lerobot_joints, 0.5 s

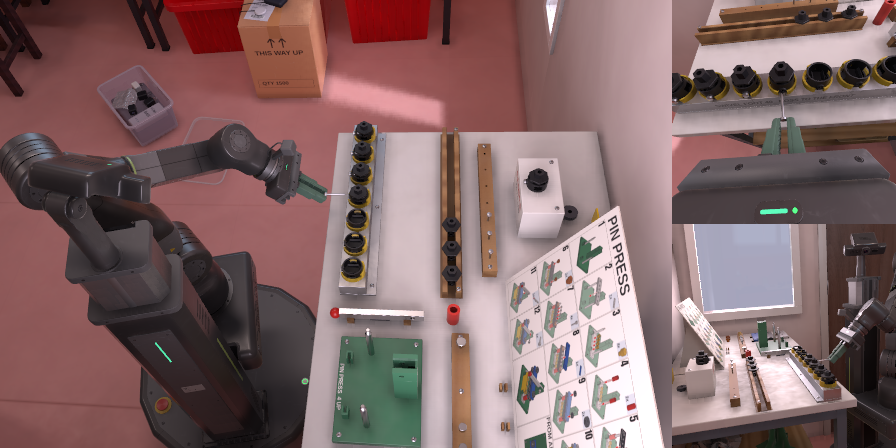R joints 59 -10 127 -50 39 77, 91 -341 51, -15 -69 -71, -98 22 0, 9. Torso joints 177. Base. Camera -758 -384 1155, 57 1 -82, -13 -99 -11
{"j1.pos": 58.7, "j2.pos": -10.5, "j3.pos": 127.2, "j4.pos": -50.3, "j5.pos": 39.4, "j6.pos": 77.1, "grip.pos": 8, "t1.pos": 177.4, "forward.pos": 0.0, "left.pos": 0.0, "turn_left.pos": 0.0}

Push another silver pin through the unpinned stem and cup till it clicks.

{"j1.pos": 59.4, "j2.pos": -9.9, "j3.pos": 127.3, "j4.pos": -50.8, "j5.pos": 38.6, "j6.pos": 77.4, "grip.pos": 0, "t1.pos": 177.4, "forward.pos": 0.0, "left.pos": -0.1, "turn_left.pos": 0.0}
